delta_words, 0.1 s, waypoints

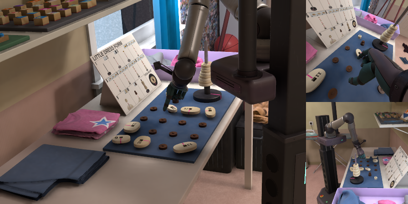R 9 683 1672, -39 92 8, 21 0 98, 49, tips 15 3 124, 15 91 125, 6 44 74, -10 41 66, -21 39 59. Base. Camera 783, -3 37 93, 100 7 0

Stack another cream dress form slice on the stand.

R left 96 down 22 near 76 ccw 6 open 1t500500500i500500500m500500500r500501499l500500499 B499500500
